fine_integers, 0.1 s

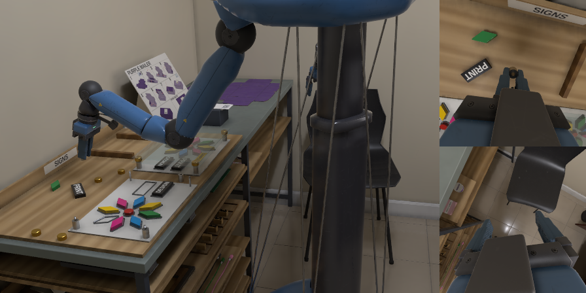R 442 -468 971, 41 -28 -87, -29 -94 17, 94. L 512 556 924, 21 16 -96, 61 -79 0, 17. Base. Camera -1111 1067 1533, 79 -51 -35, -56 -83 -5
44158,-46849,97109,28053,-3651,6719,9400,51193,55564,92418,-28706,-9739,-3865,1688,0,0,0

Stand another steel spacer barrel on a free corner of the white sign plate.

44132,-46855,97116,28057,-3650,6720,9400,45762,51478,92272,-28710,-9740,-3853,1101,10,-2,1
